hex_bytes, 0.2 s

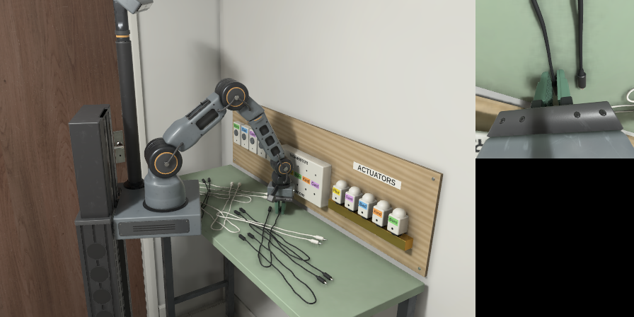R 162 824 1646, 1 100 4, -97 0 26, 12. Base. Camera 837, 0 35 94, 100 0 0

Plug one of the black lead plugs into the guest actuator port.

8037FF726800800800FFF800800800
